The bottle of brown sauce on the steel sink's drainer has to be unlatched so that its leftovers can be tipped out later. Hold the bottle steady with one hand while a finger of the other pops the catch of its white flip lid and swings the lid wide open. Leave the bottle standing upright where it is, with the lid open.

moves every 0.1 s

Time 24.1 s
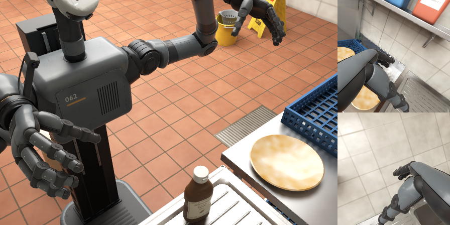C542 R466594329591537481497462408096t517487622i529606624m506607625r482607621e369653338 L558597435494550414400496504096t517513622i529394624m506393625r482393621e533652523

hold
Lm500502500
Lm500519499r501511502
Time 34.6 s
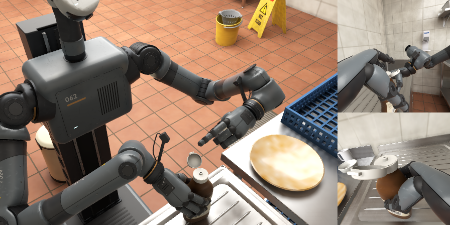C542 R521686372565569530542500409043t517517624i526576625m506577624r485575621e401685349 L528656395428567484525548584071t517513622i529395624m506456575r487460567e535686488

hold
hold
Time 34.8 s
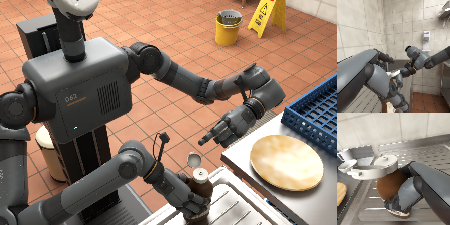C542 R521686372565569530542500409043t517517624i526576625m506577624r485575621e401685349 L528656395428567483525548584071t517513622i529395624m506456575r487460567e535686488

Rt502521496i499489498m500494499r500497499 L506497503
Rt501507499i500496499m500498499r500499500 L513493507
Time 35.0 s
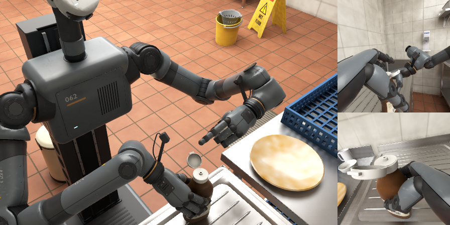C542 R521686372565569530542500409043t517517624i526576625m506577624r485575621e401685349 L529656396428567483525548584071t517513622i529395624m506456575r487460567e535686488

Rt500499500i500501500m500501500r500501500 L521488512
Rt500499500i500501500m500501500r500501500 L527484515
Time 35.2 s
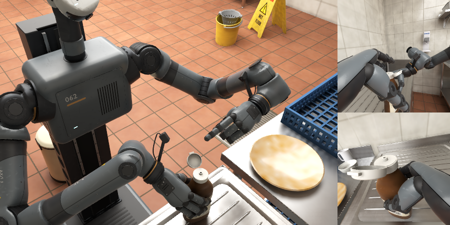C542 R521686372565569530542500409045t517515624i526577625m506578624r485576621e401685349 L533653398428567483525548584071t517513622i529395624m506456575r487460567e536684488

Rt500499500i500502500m500502500r500502500 L529483516
R499499500t500498500i500502500m500502500r500503500 L528484516
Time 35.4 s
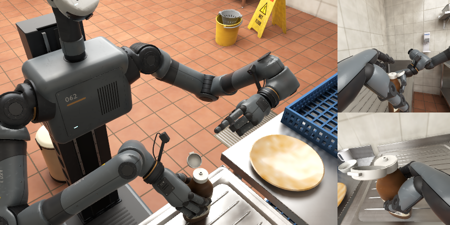C542 R521686372565569530542500409047t517514624i526578625m506579625r485577621e401685349 L539650402428567483524548584071t517513622i529395624m506456575r487460567e538681488

R496498499t500494500i501505500m500506500r499506500 L524486514
R492496497t500490500i501510500m500510500r499511500 L519488511
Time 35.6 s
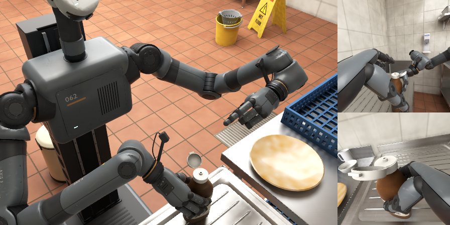C542 R521686372565569530542500409051t517513624i527580625m506581625r485579621e400684348 L545646405428567483524548584071t517513622i529395624m506456575r487460567e540679488

R485491493t500487500i501514500m500514500r499514500 L513492507e506490501
R478487489t500485500i502516500m500516500r499515500 L508495504
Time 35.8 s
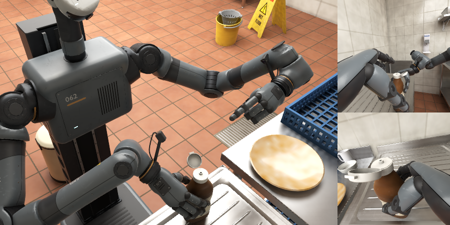C542 R518684371566569530542500409067t517505624i527588625m506589625r484588621e398684347 L548645407428567483524548584071t517513622i529395624m506456575r487460567e541676488

R469483486t500488500r499512500
R464479484
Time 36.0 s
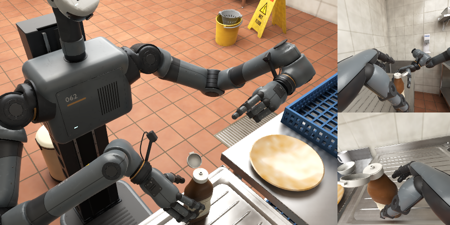C542 R511680368566569530542500409087t517495624i528598625m506599625r483597621e392682346 L549644407428567483524548584071t517513622i529395624m506456575r487460567e542676488

R462479483t500498500e463488496
R464480484e464489499
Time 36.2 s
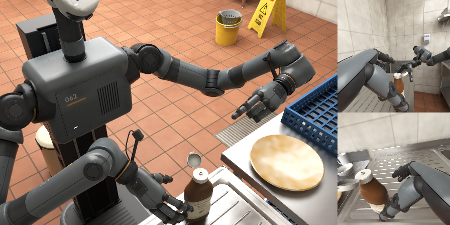C542 R503676364566569530541500409090t517493624i528599625m506600625r483600621e384679345 L549644407428567483524548584071t517513622i529395624m506456575r487460567e542676488

R470483487e469489500
R477486490e476490501
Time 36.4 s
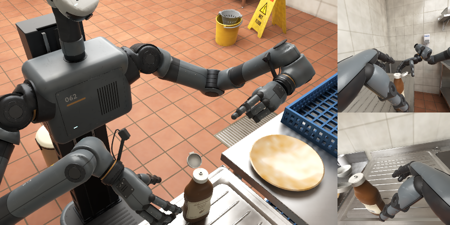C542 R496672361566569530541500409090t517493624i528600625m506600625r483600621e376676345 L549644407428567483524548584071t517513622i529395624m506456575r487460567e542676488

R488492494
hold
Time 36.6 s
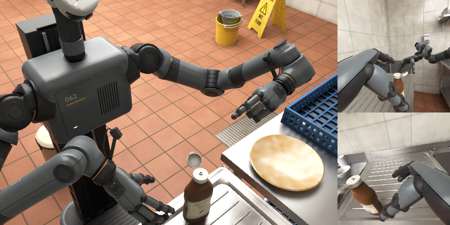C542 R493670359566569530542500409090t517493624i528600625m506600625r483600621e373675345 L549644407428567483524548584071t517513622i529395624m506456575r487460567e541676488

R500500500
hold
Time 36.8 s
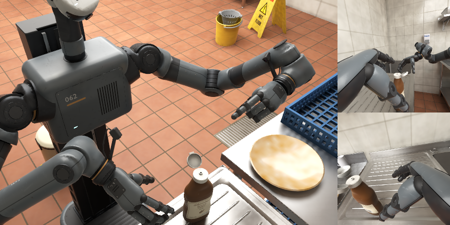C542 R493670359566569530542500409090t517493624i528600625m506600625r483600621e373675345 L549644407428567483524548585071t517513622i529395624m506456575r487460567e541676488

hold
hold
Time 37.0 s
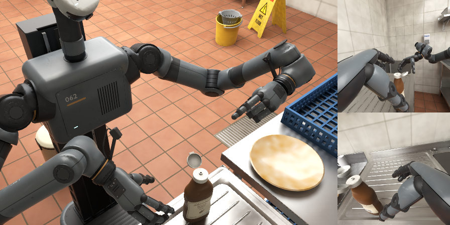C542 R493670359566569530542501409090t517493624i528600625m506600625r483600621e373675345 L549644407428567483524548585071t517513622i529395624m506456575r487460567e541676488

R500500500
hold
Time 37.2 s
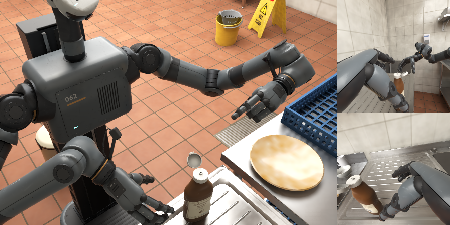C542 R493670359566569530542500409090t517493624i528600625m506600625r483600621e373675345 L549644407428567483524548585071t517513622i529395624m506456575r487460567e541676488

hold
hold
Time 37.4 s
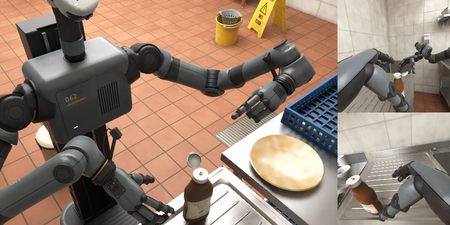C542 R493670359565569530542501409090t517493624i528600625m506600625r483600621e373675345 L549644407428567483524548585071t517513622i529395624m506456575r487460567e541676488

hold
hold
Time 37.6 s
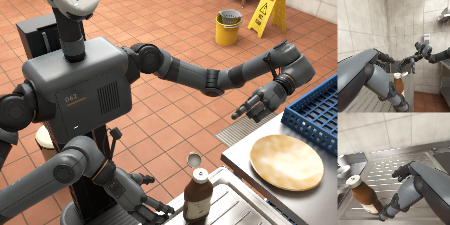C542 R493670359566569530542501409090t517493624i528600625m506600625r483600621e373675345 L549644407428567483524548585071t517513622i529395624m506456575r487460567e541676488

done
